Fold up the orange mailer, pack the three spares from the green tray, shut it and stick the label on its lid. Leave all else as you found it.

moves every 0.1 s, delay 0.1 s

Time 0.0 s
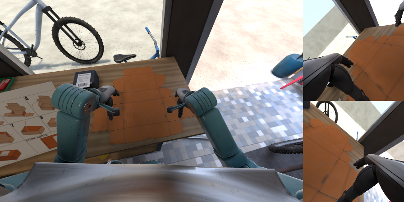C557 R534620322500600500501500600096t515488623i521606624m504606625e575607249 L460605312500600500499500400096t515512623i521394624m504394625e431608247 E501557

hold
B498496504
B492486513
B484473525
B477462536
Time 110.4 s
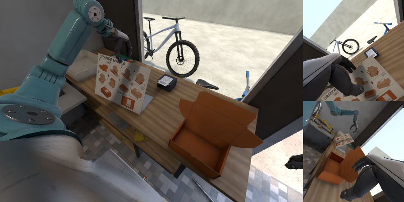C546 R601587263486596526455470584073t515503624i521591625m504591626e607582171 L468562385500600501455501411052t515486624i522420625m504420625e412558326 E538546

hold
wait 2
B500501500
B499504498
B497510494
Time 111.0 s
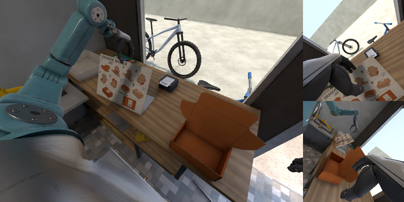C546 R601587262486596526455470584073t515503624i521591625m504591626e606582170 L468562385500600501454501411052t515486624i522420625m504420625e412558327 E538546

B496516490
B495522487
B493528483
B492534479
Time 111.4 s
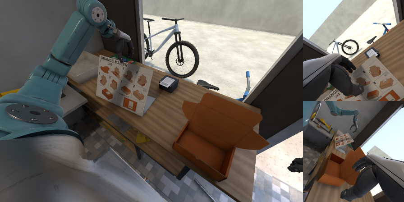C546 R601587262486595526455470584073t515503624i521591625m504591626e606582170 L468562385500600501454501411052t515486624i522420625m504420625e412558326 E538546

B491539476
B490544473
B488548471
B488552468
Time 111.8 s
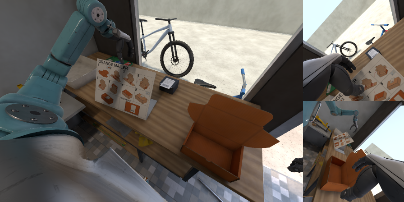C546 R601587262486595526455470584073t515503624i521591625m504591626e606582170 L468562385500600501454501411052t515486624i522420625m504420625e412558326 E538546

B487556465
B487560463
B486563462
B486565461
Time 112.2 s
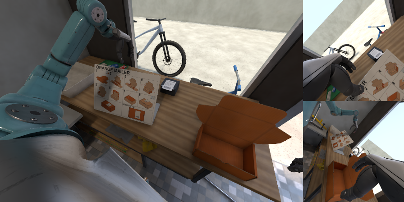C546 R601587262486595526455470584073t515503624i521591625m504591626e607582170 L468562385500600501454501411052t515486624i522420625m504420625e412558327 E538546

B485567459
B485568458
B485569457
B485570457
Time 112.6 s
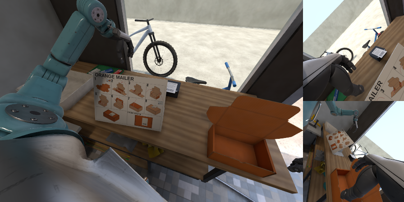C546 R601587262486595526455470584073t515503624i521591625m504591626e607582170 L468562385500600501454501411052t515486624i522420625m504420625e412558327 E538546

B485569458
B485568458
R500500500 B485567459
B485566460
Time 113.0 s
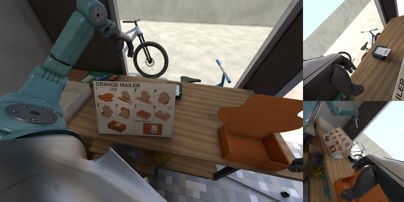C546 R601587262486595526455470584073t515503624i521591625m504591626e607582170 L468562385500600501454501411052t515486624i522420625m504420625e412558327 E538546

B486563462
B487560463
B487556465
B488553467
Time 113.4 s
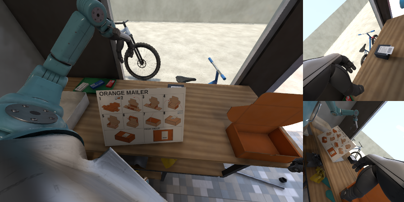C546 R601587262486596526455470584073t515503624i521591625m504591626e607582170 L468563385500600501454501411052t515486624i522420625m504420625e412558326 E538546

B489549470
B490544473
B490539476
B491534479
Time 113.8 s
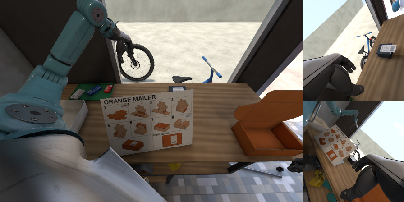C546 R601587262486596526455470584073t515503624i521591625m504591626e607582170 L468563385500600501454501411052t515486624i522420625m504420625e412558326 E538546

B493528483
B495522486
B496517490
B497511494
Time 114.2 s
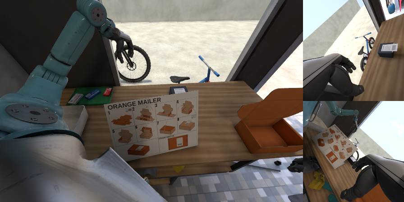C546 R601587262486596526455470584073t515503624i521591625m504591626e607582170 L468563385500600501454501411052t515486624i522420625m504420625e412558326 E538546

B499505497
hold
hold
hold
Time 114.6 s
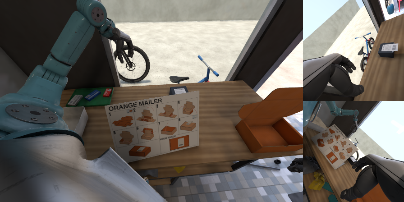C546 R601587262486596526455470584073t515503624i521591625m504591626e606582170 L468562385500600501454501411052t515486624i522420625m504420625e412558326 E538546

hold
hold
hold
hold
R500504500e502500498 L500505500e499503500
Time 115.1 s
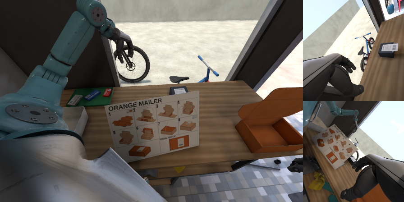C546 R601587262486596526455470584073t515503624i521591625m504591626e607582170 L468562385500600501454501411052t515486624i522420625m504420625e412558326 E538546

R500513500e504504495 L500513501e498509500
R500521501e505509493 L501521501e496515500
R501525501e505513494 L501525501e495518500
R500525500e504514494 L500525500e495518500
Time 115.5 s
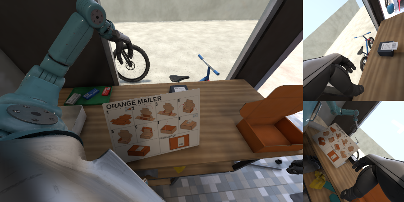C546 R600588261486596526455471584073t515503624i521591625m504591626e607579166 L467564384500600501454501411052t515486624i522420625m504420625e409557324 E538546

R500520499e505514495 L499520499e495516500
R500512499e506510497 L499512499e496511501
Re504503498 L499503499e497503501
hold
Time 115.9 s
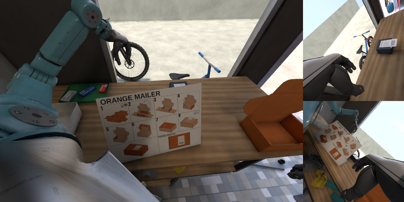C546 R598586258486596526455471584073t515503624i521591625m504591626e607575162 L465562381500600501454501411052t515486624i522420625m504420625e406554322 E538546

hold
hold
hold
R500500500 L481513507500490500500t500501500i500499500m500499500e494510492
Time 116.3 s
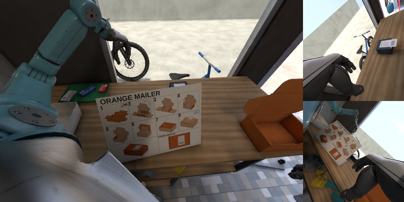C546 R598587258486596526455470584073t515503624i521591625m504591626e607575162 L465562381500600501454501411052t515486624i522420625m504420625e406554322 E538546

L461525512500479500500t500507500i500493500m500493500e489520484
L451532514499474500500t500508500i500492500m500492500e491527482
L450532515500473500500t500507500
L450532515500473501500
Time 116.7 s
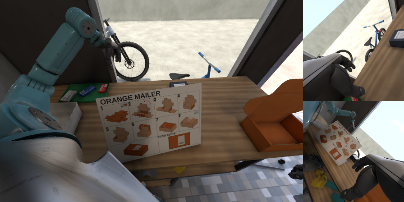C546 R598586258486596526455470584073t515503624i521591625m504591626e607575162 L447574386501600501486501401066t515493624i522413625m504412625e403564316 E538546

L450532515500473501500
L450532515500473501500
L449532515500473501500
L449532515500473500500
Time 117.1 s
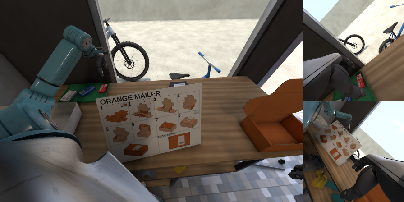C546 R598586258486596526455470584073t515503624i521591625m504591626e607575162 L426587392500600500525500403068t515495624i522412625m504412625e402571310 E538546

L450532515500472500500
L450532515500472501500
L450532515500473501500
L450532515500473501500
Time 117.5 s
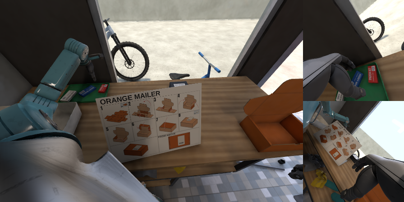C546 R598586258486596526455470584073t515503624i521591625m504591626e607575162 L405600398501600500560500420068t515495624i522412625m504412625e404574310 E538546

L451533515500473501500
L456538514500476501500
L464544511500481501500
L479534506501489501500
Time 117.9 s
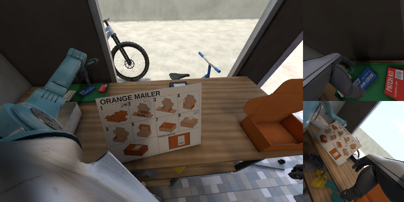C546 R598586258486596526455470584073t515503624i521591625m504591626e607575162 L386616403500600499584499445068t515495624i522412625m504412625e410573317 E538546

L493517503
L499505501501499500500
hold
hold
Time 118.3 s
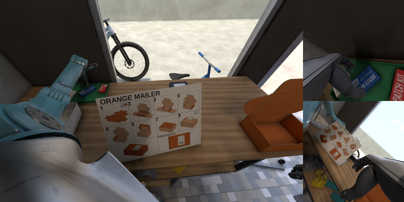C546 R598586258486596526455470584073t515503624i521591625m504591626e607575162 L384620404500600500586500449068t515495624i522412625m504412625e411573318 E538546

L500514500
L500527500500499500500
L500527500
L500517500
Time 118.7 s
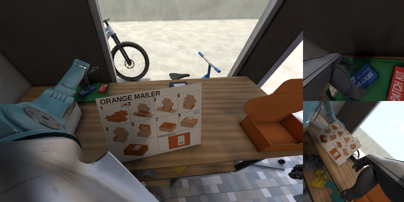C546 R598586258486596526455470584073t515503624i521591625m504591626e607575162 L384629404500600500586499449068t515495624i522412625m504412625e414575318 E538546

L500512499
L500511500
L500507500
hold
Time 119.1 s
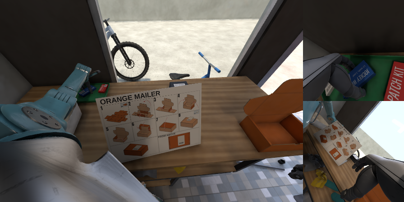C546 R598586258486596526455470584073t515503624i521591625m504591626e607575162 L384632404500600500586500449068t515495624i522412625m504412625e415576319 E538546

hold
Lt500496500i499503500m500503500
L501502500t500494500i499505500m500505500
Lt500494500i500505500
Lt500495500i500505500m500505500
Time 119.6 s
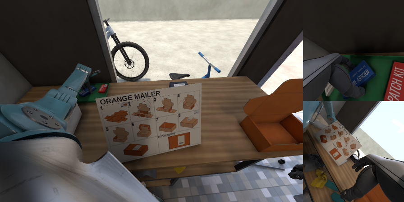C546 R598586258486596526455470584073t515503624i521591625m504591626e607575162 L384632404500600500586500449060t515490624i521416625m504415625e415576319 E538546

Lt500495500i500505500m500505500
Li500505500m500505500
Lt500496500i500505500m500505500
Lt500501500i500505500m500499500
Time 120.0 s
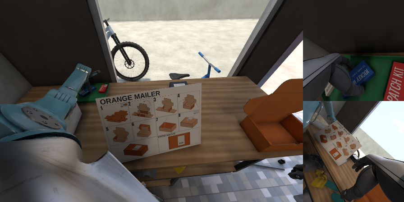C546 R598586258486596526455470584073t515503624i521591625m504591626e607575162 L384632404500600500586500449053t515488624i521420625m504420625e415576319 E538546

Li500505500m500499500
Lt500498500i500501500m500501500
Lt501493500i500503500m500503500
Lt501488499i500505499m500504499
Lt501488499i500506499
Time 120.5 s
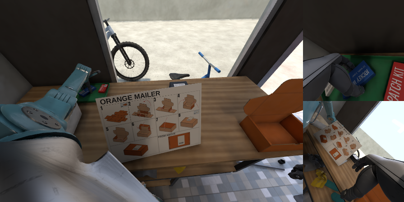C546 R598586258486596526455470584073t515503624i521591625m504591626e607575162 L384632404500600500586500449052t515487624i521420626m504420625e415576319 E538546

Li500507499m500504499
Lm500504500
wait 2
L503475499500502500500
L509449500501504500500
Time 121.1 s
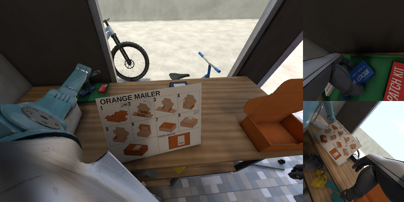C546 R598586258486596526455470584073t515503624i521591625m504591626e607575162 L384632404500600500586500449050t515486624i521421625m504421625e414576318 E538546

L520437500504508500500
L531441499506512500500
L537443500507514500500
L538444500507515499500
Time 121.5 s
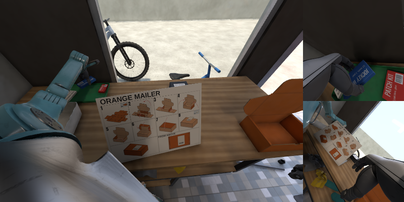C546 R598586258486596526455470584073t515503624i521591625m504591626e607575162 L394607404500600507579504438050t515486624i521421625m504421625e407574313 E538546

L538444500507516499500
L538444500507516499500
L539444500507515499500
L538444500507515500500e498481509
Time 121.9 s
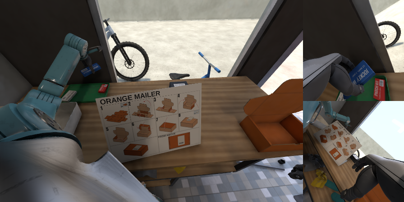C546 R598586258486596526455470584073t515503624i521591625m504591626e607575162 L410584405503598517563511423050t515486624i521421625m504421625e406570315 E538546

L538445500507515500500e498478510
L538445500507515499500e499476512
L538446500507515499500e500474512
L535449501507515499500
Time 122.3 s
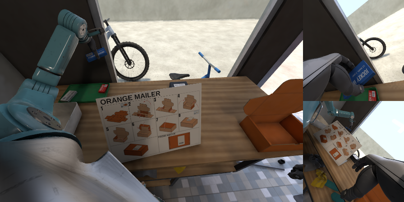C546 R598587258486596526455470584073t515503624i521591625m504591626e607575162 L427561406508596526545520413050t515486624i521421625m504421625e405560320 E538546

L521467500505509499500
L507488500
hold
hold
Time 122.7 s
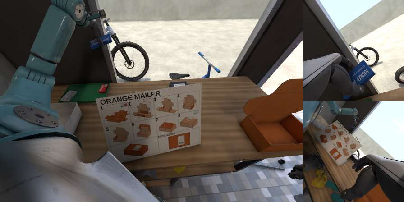C546 R598587258486596526455470584073t515503624i521591625m504591626e607575162 L434550406511595530536525410050t515486624i521421625m504421625e405556322 E538546

R500500500 L500500500500501500500
Lt499489499
L500500500500500500500
B500498501
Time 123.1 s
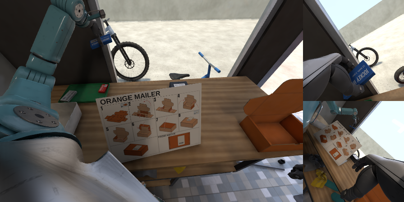C546 R598587258486596526455470584073t515503624i521591625m504591626e607575162 L434550406512595530535525410050t515486624i521421625m504421625e405556322 E538546

L500500500 B501494503
B503489507
B505482511
B507476514
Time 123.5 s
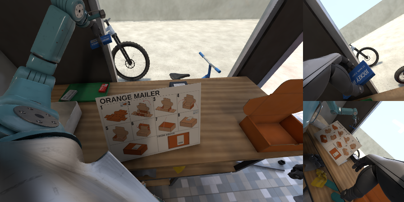C546 R599587258486596526455471584073t515503624i521591625m504591626e609575162 L434550406512595530535525410050t514486624i521421625m504421625e406556321 E538546

B508471518
B509465521
Lt502489499m500505499 B511460524
B513456527
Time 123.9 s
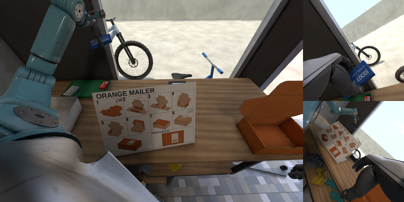C546 R599587258486596526455471584073t515503624i521591625m504591626e611575162 L434550406512595530535524410050t514486624i521421625m504421625e407556320 E538546

L501500500 B514451530
B515447532
B516444534
B517441536
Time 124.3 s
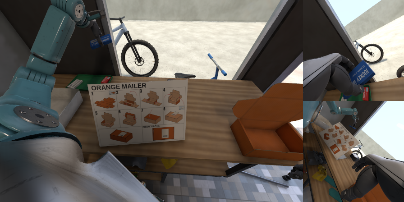C546 R599587258486596526455471584073t515503624i521591625m504591626e611575163 L434550406512595530535525410050t515486624i521421625m504421625e407556319 E538546

B518437538
B519435540
B519434541
B520433541
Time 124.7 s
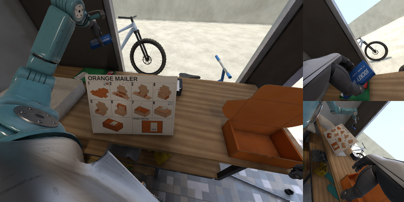C546 R598587258486596526455470584073t515503624i521591625m504591626e612575163 L434550406512595530535525410050t515486624i521421625m504421625e407556319 E538546

B520432541
B520432541
B520432542
B520433541
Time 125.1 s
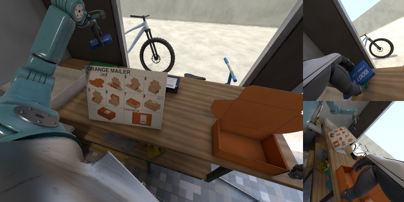C546 R598587258486596526455470584073t515503624i521591625m504591626e612575163 L434550406512595530535525410050t515486624i521421625m504421625e407556319 E538546

B519434540
B518436539
B518439538
B517442535
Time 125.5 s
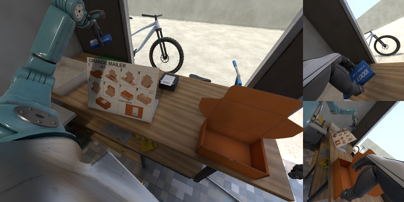C546 R598587258486596526455470584073t515503624i521591625m504591626e611575163 L434550406512595530535525410050t515486624i521421625m504421625e407556319 E538546

B516445533
Lt499489499m501504499 B514449531
B513453529
B512457526
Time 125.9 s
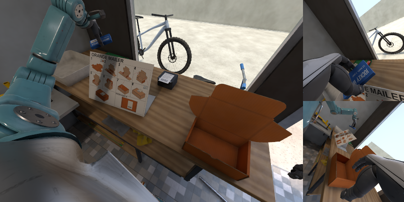C546 R598587258486596526455470584073t515503624i521591625m504591626e610575163 L434550406512595530535525410050t515486624i521421625m504421625e406556320 E538546

B510462523
B509468520
B507473516
B505479513
